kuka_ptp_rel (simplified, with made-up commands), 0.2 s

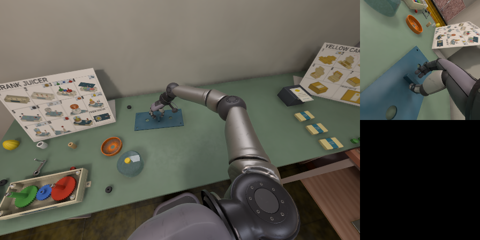R joints 80 34 80 65 -58 -49 -60, 580 -78 37, 0 0 -100, 26 97 0, 26, tips 13 20 105, 20 59 105, 5 59 105, -8 34 56. Torso joints 833. Base. Head -22 55. Camera 118 -29 635, 53 -21 -82, -37 -93 0

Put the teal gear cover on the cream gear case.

PTP_REL {A1 -0.94, A2 -0.50, A3 -0.09, A4 -0.95, A5 0.31, A6 0.56, A7 -0.99}
GRIP(26.2)
